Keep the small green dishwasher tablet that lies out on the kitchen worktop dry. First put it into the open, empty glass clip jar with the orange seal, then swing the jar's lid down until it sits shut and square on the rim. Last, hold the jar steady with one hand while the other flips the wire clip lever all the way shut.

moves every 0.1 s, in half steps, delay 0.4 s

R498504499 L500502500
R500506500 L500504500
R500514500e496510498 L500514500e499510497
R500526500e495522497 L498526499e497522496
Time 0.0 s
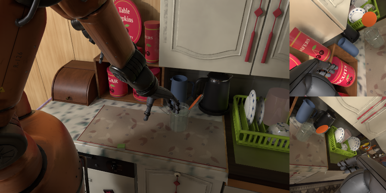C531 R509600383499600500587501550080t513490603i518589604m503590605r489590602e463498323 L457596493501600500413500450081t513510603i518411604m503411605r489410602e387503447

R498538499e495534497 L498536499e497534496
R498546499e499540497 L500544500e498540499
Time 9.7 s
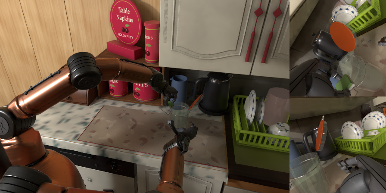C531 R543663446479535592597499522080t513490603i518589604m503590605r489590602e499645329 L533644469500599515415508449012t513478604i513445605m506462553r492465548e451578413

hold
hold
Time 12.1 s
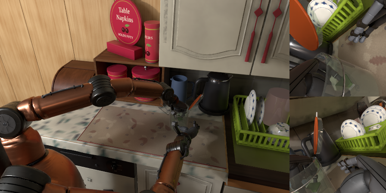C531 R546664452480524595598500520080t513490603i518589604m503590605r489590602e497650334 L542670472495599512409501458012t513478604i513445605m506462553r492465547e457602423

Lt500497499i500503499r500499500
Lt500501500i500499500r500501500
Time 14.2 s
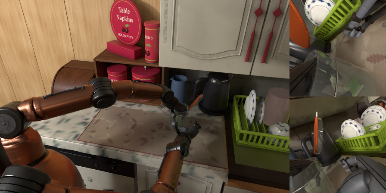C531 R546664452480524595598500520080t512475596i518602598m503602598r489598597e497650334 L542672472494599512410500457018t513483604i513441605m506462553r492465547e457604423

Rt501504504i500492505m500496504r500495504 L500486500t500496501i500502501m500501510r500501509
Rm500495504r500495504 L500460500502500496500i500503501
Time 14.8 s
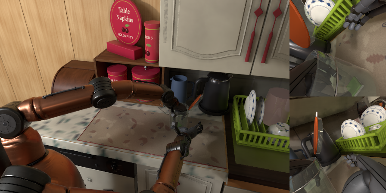C531 R546664452480524595598500520080t512470590i518609591m503610592r489610588e497650334 L542671472494599512409500458019t512483604i513441605m506463554r492465548e457603423

Rt500500499 L504408486512504493500t501495499i501505499m499500500r500500499
Rt500505503i500496502m500497501 L510416469522510491500t499501501i499496501r500501500
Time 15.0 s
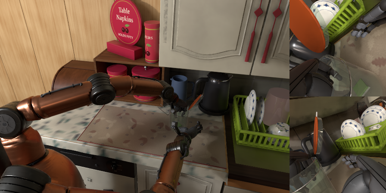C531 R546664452480524595598500520080t513473593i518603595m503606595r489606592e497650334 L542664472496599514409502458014t512480605i513444606m506463562r492466555e456598422

Rt500500501i500501499m500499500 L515434459529514490500t499506502m500500501r500500501
Rt500505503i500498501m500498501 L519454456533516491500r500500501
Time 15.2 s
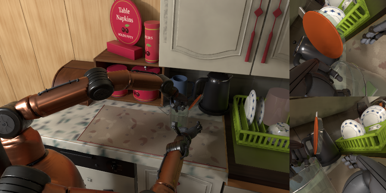C531 R546664452480524595598500520080t513474594i518603595m503604596r489604593e497650334 L543655472499599515409505458009t513477605i513447605m506463562r492466556e455592421

Rt500510505i500496502m500497501 L520464454535516492500
Rt500499499i500502499m500501500 L520470454536516490500
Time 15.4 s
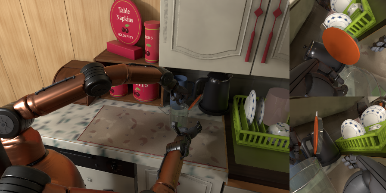C531 R546664452480524595598500520080t513475594i518603595m503604597r489604593e497651334 L543645471502598519409509460000t513468602i514456603m505463561r492466554e454586418

Rt500502501i500500501m501500500 L518470453534516489500
Rt500493497i500504499m500503499 L518470453533516491500
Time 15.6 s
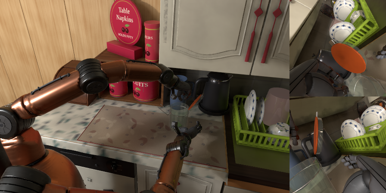C531 R546664452480524595598500520080t513477596i518602595m503602597r489604593e497650334 L545636466508595532407518468005t512473604i513449605m505463562r492466555e452580408

Rt500496498 L522474453535516492500
L530480450535516492500
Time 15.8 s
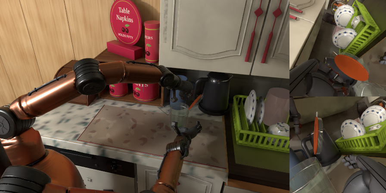C531 R546664452480524595598500520080t513479597i518600596m503601597r489604593e497651334 L547633463512591540406523474006t512474604i513448605m505463562r492466556e452579405

R497504516 L546500449528514491500
R494508546t500499499 L566524449520510494500
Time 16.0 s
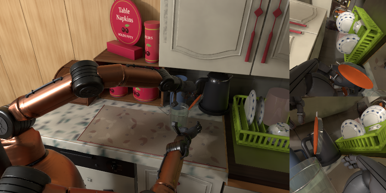C531 R546664452480524595598500520080t513480597i518602596m503602597r489604593e497651334 L549629458518584551406530484006t512474604i513448605m505463562r492466556e452578398

R492512565 L569554471512506497500
R490514564 L556576502
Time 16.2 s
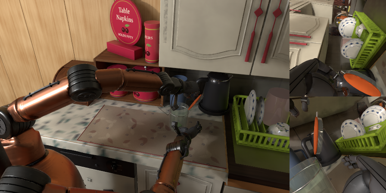C531 R546664452480524595598500520080t513477596i518603596m504603597r489604593e497651334 L552626453524577560406534493006t512474604i513448605m505463562r492466556e452579392

R490514553 L535572525
R492510540500502500500 L511552532
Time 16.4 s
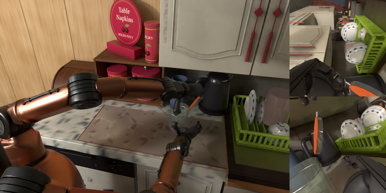C531 R546664453480524595598500520080t513476596i518603596m503603597r489604593e496651336 L557624448529569566407537502006t512474604i513448605m505463562r492466556e453584386

R493508525 L499530526
R497504512
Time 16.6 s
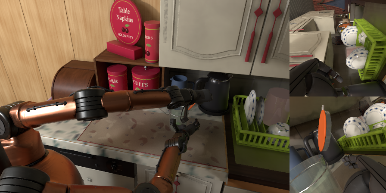C531 R545665460480524595598500520080t513476595i518603596m503603597r489604593e495650343 L565629444531565569408538506006t512474604i513448605m505463562r492466556e458595386

L498502504
hold
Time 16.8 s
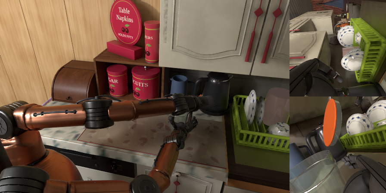C531 R544667467480524595598500520080t513475595i518603596m503603597r489604593e492650351 L569638448531565569408538506006t512474604i513448605m505463562r492466556e461607392

L500502500
R498502499
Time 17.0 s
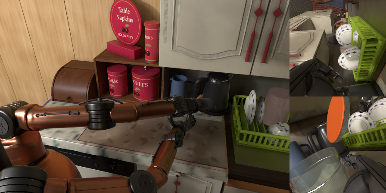C531 R543667469481524595598500520080t513475595i518603596m503603597r489604593e492651353 L569641450532565569408538506006t512474604i513448605m505463562r492466556e461608393

hold
hold
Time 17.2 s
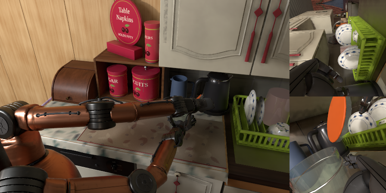C531 R543667469481524595598500520080t513475595i518603596m503603597r489604593e491651353 L569641451532565569408538507006t512474604i513448605m505463562r492466556e461608393

hold
hold
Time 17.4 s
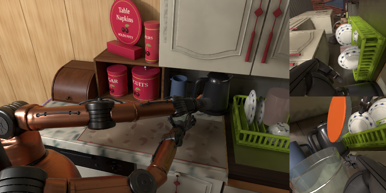C531 R543667469481524595598500520080t513475595i518603596m503603597r489604593e491651353 L569641451532565569408538507006t512474604i513448605m505463562r492466556e461608393

R500502500
hold
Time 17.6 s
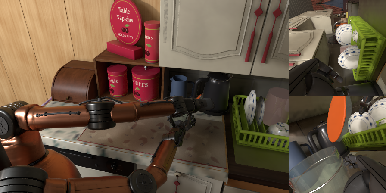C531 R543667469481524595598500520080t513475595i518603596m503603597r489604593e491651353 L569641451532565569408538507006t512474604i513448605m505463562r492466556e461608393

hold
Rt494501501i501496503m500496504r499496504
Rt491507504i501493504m500492504r499490505
Rt492515507i501489505m500489503r499489505
Rt492516506i500489505m500488503r499489504
Rt494517505i500489504m500489503r500488503
R500504500t493515502i500488503m500491502r500488503
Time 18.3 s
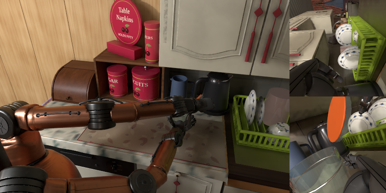C531 R543667469481524595598500520080t512475595i518603596m503603597r489604594e491651353 L569641451532565569408538507006t512474604i513448605m505463562r492466556e461608393

Rt493512501i500488503m500491502r501488502
Rt491511499i500488502m499490501r501488502
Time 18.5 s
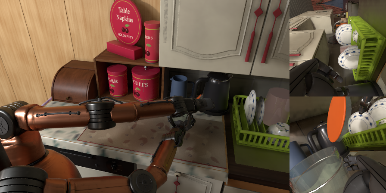C531 R543667469481524595598500520080t505481598i519597599m503596600r489596598e491651353 L569641451532565569408538507006t512474604i513448605m505463562r492466556e461608393

Rt493514499i499488502m499489501r501488501
Rt495515500i499488501m499488500r500488501
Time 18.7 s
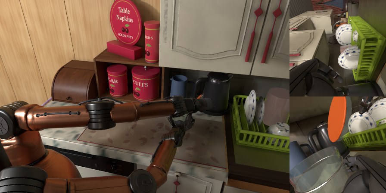C531 R543667469481524595598500520080t502489601i518590602m503589602r488590600e491651353 L569641451532565569408538507006t512474604i513448605m505463562r492466556e461608393

Ri499488501m499488500r500488501
hold
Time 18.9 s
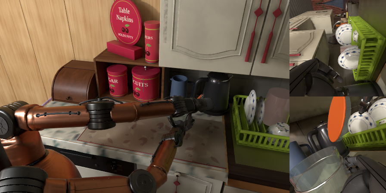C531 R543667469481524595598500520080t499490601i519587603m504587603r488586601e491651353 L569641451532565569408538507006t512474604i513448605m505463562r492466556e461608393

Rt497516501 L496498503
L484488510
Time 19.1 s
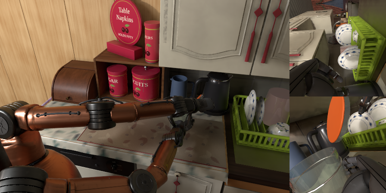C531 R543667469481524595598500519080t496490600i519584604m503584604r489583602e491650353 L569641451532565569408538507006t512474604i513448605m505463562r492466556e461608393

L472478518498500499500
L464470520493500497500
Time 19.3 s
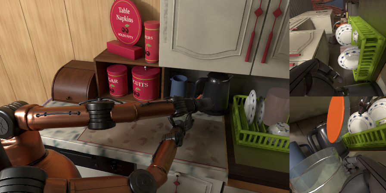C531 R543667469481524595598500519080t496489599i519583604m503583604r488582602e491650353 L569641451532565569408538507006t512474604i513448605m505463562r492466556e461608393

L458464524487500494500
L451466530486502493500
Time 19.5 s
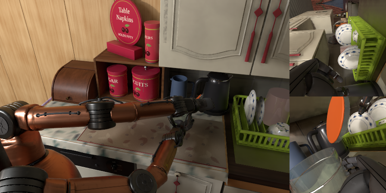C531 R543667469481524595598500519080t496489599i518582604m503582604r488581602e491650353 L569641451532565569408538507006t512474604i513448605m505463562r492466556e461607393

L441472536484502492500
L436486538484502492500
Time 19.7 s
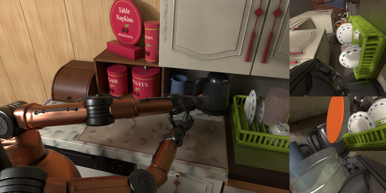C531 R543667469481524595598500520080t496489599i518582604m503582604r488581602e491650353 L565637453532565569408539506006t512474604i513448605m505463562r492466556e459597392

L435500540484502492500
L437518539485504490500
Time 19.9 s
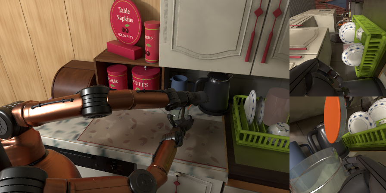C531 R543667469481524595598500520080t496489599i518582604m503582604r488581602e491650353 L562634455534567566409541505006t513474604i513448605m505463562r492466556e458593393

L443530537485504490500t500501500
L449544533485504490500
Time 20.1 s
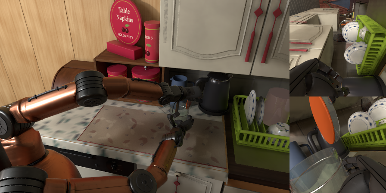C531 R543667469481524595598500520080t496489599i518582604m503582604r488581602e491650353 L556631458536570562410544503006t513474604i513448605m505463562r492466556e454582397

L457552530485504490500t500501501
L472550522486504493500
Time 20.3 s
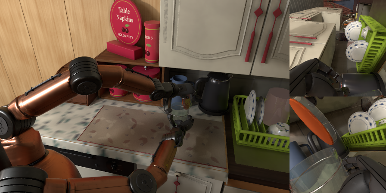C531 R543667469481524595598500520080t496489599i518582604m503582604r488581602e491650353 L549631462539572557412547501006t513474604i513448605m505463562r492466556e450574403

L482542514489502495500
L490534506493502497500
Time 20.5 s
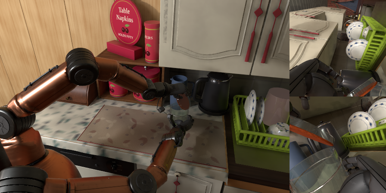C531 R543667469481524595598500519080t496489599i518582604m503582604r488581602e491650353 L542634465543573553414551500006t513474604i513448605m505463562r492466556e446570410

L496528505t500500499
L498516504498500499500
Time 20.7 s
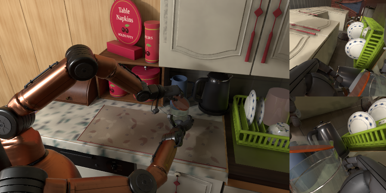C531 R543667469481524595598500520080t496489599i518582604m503582604r488581602e492650353 L537640469547575547416554498007t513475605i513448605m505463562r492466556e445571419

L496510503
L486490511494498499500t502505501
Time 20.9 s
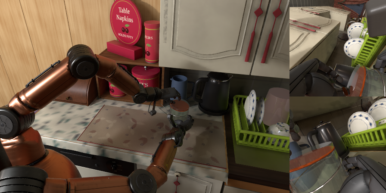C531 R543667469481524595598500519080t496489599i518582604m503582604r488581602e491650353 L536643470548575544417555497007t512475605i513448605m505463562r492466556e445572420

L471474519489494499500t502506502
L467478524480488500500
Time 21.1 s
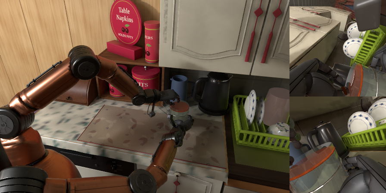C531 R543667469481524595598500519080t496489599i518582604m503582604r488581602e491650353 L535645470550575543417556497004t512472604i513448605m505463562r492466556e445573422

L469498523472484498500t500500501
L472512522468482498500t499499500
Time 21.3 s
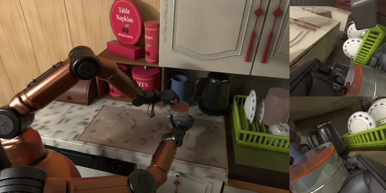C531 R543667469481524595598500519080t496489599i518582604m503582604r488581602e491650353 L535646470550575543418557497002t511470603i513448605m505463562r492466556e445573422

L474514523466482497500
L474516523468482498500
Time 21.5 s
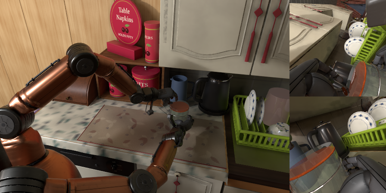C531 R543667469481524595598500520080t496489599i518582604m503582604r488581602e491650353 L532643472549577541418557493007t513474604i513448605m505463562r492466556e442570424

L472516522468482498500
L472518522466484497500
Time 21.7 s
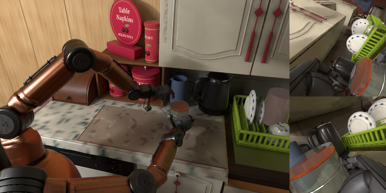C531 R543667469481524595598500520080t496489599i518582604m503582604r488581602e491650353 L529643475548580536419556482008t513476605i513448605m505463562r492466556e440568427

L471516524466482497500
L474516523468482498500
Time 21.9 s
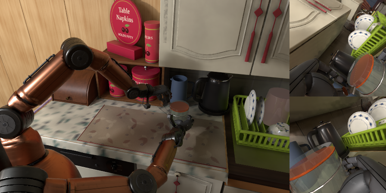C531 R543667469481524595598500520080t496489599i518582604m503582604r488581602e491650353 L525644477546585526422553467007t513475605i513448605m505463562r492466556e436567431

L475516521468484498500
L472518522468484498500
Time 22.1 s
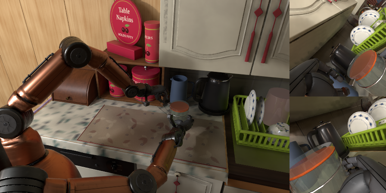C531 R543667469481524595598500520080t496489599i518582604m503582604r488581602e491650353 L523646479545587521424550458007t512475605i513448605m505463562r492466556e435567433

L472518522468482498500
L472518522468482498500
